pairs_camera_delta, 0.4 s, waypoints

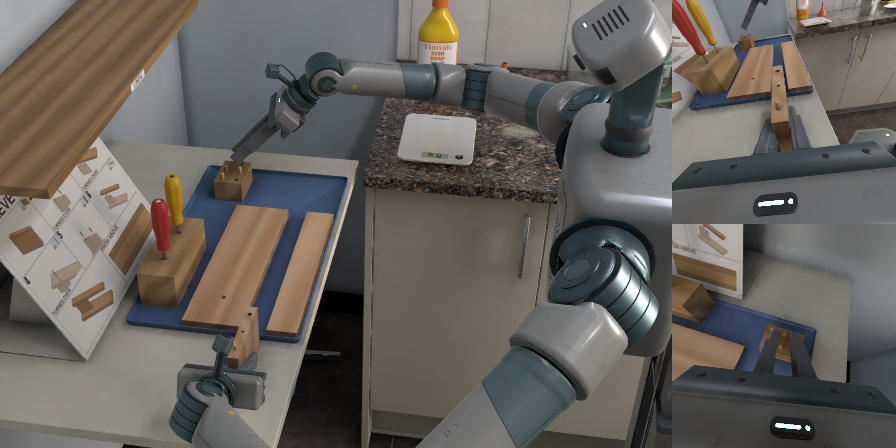R -206 -151 2064, -71 59 39, 0 -56 83, 22. L -154 228 1627, 15 -15 98, 99 9 -14, 18. Base. Camera 1136, 0 -83 -56

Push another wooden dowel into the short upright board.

R: position x=-1 y=+25 z=+15 rotation rx=+0.4 ry=-0.1 rz=+0.1 | L: position x=+1 y=+3 z=+3 rotation rx=+0.6 ry=+0.2 rz=-0.2 grip=-18 | base forward=+0 left=+0 turn_left=+0.0
